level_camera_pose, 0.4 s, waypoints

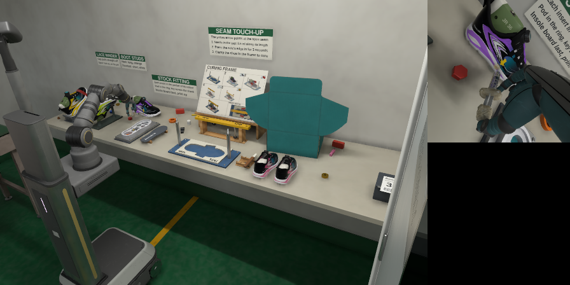R -612 844 2008, -5 100 -8, 51 9 86, 36, tips 12 5 104, 13 70 105, 6 36 60. Base. Camera 922, -3 48 87, 100 7 0
R347711752495600492551509586036t500500500i500500500m500500500 B500500500

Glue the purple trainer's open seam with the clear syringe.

R347711751496600492551509586032t500502500i500499500
